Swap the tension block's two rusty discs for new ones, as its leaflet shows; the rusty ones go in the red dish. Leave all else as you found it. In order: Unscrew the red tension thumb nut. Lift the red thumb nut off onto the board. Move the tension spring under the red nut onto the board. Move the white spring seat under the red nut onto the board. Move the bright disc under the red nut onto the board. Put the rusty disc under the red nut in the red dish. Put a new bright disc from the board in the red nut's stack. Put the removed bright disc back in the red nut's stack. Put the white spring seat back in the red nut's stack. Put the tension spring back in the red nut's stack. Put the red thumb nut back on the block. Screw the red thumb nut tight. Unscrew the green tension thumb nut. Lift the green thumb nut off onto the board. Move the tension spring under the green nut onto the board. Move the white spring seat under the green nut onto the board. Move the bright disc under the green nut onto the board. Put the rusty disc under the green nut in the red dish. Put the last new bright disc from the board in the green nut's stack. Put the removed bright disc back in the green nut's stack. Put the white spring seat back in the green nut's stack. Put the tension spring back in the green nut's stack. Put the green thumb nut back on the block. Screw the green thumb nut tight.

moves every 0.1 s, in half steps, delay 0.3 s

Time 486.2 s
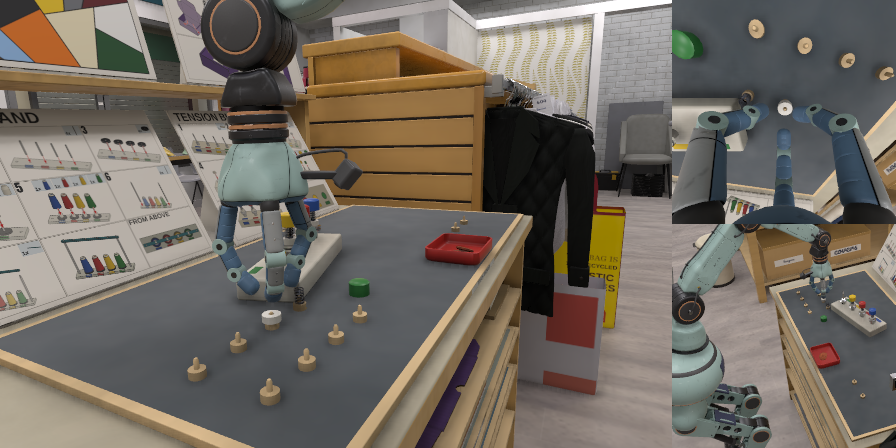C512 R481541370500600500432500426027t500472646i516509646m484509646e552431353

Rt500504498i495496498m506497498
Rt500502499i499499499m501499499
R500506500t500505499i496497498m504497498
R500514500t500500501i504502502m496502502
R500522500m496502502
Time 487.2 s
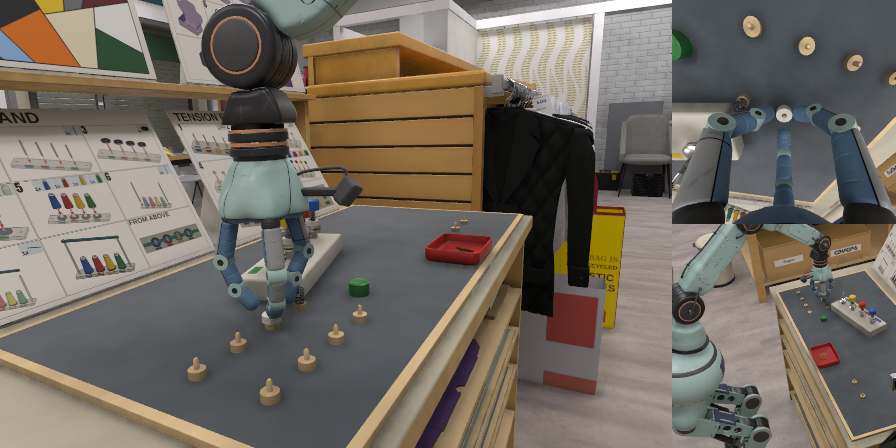C512 R481545370500600500433500426026t500479646i518510647m482510647e551433354

Rt500501499i498499499m502499499
Rt500503498i494497497m505497497
hold
hold
Ri495497498m505498498
R500490500
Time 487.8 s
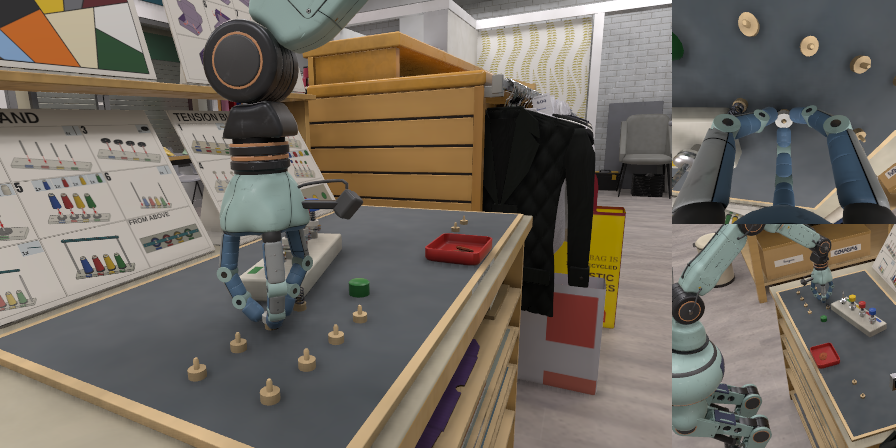C512 R481548370500600500433500426017t500483646i514508646m486508646e550434354

R500472500
R498454510
R498444527500504500500
R496442548500506500500
R493440569500506500500
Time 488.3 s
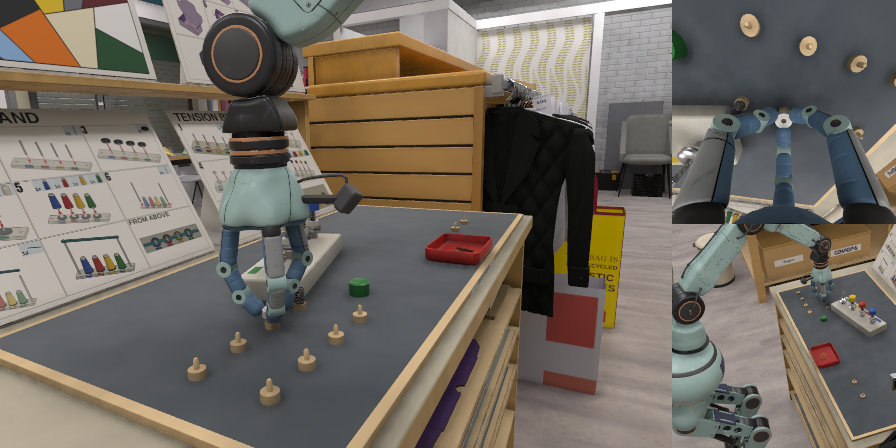C512 R481545370500600500433500426017t500483646i514508646m486508646e551433354

R493442580500506500500
R493444586500506500500
R495452573500506500500
R495466554500506500500
R496480531
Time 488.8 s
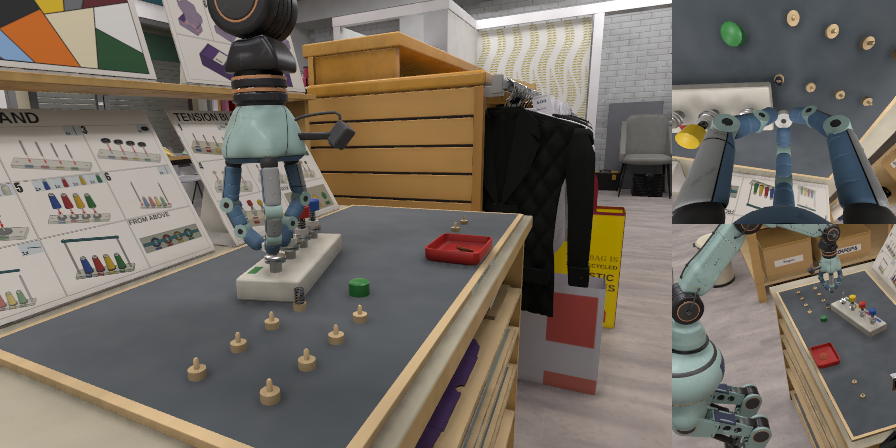C512 R480529385500600500429500429017t500483646i514508646m486508646e555430358

R498492513
R500498503
hold
hold
R499514499
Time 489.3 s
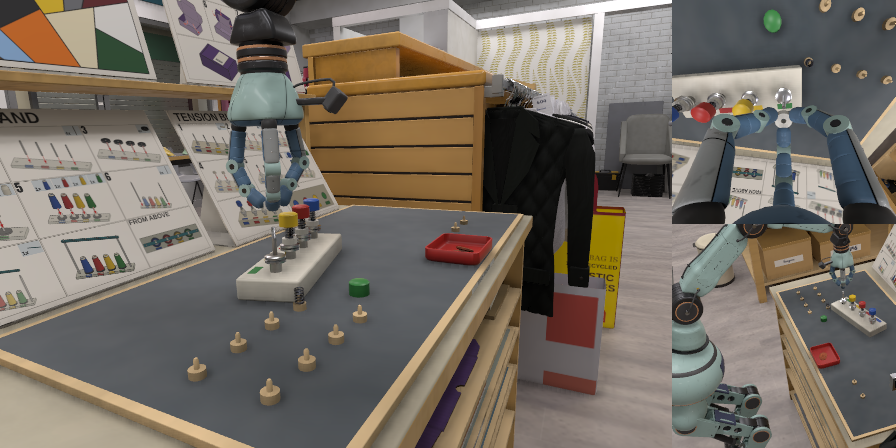C512 R479521397500600500427500432017t500483646i514508647m486508646e555432363

R499526499501502499500i495497497m504499499
R499530499
R499526499
R500522500
R500520500
R500528500
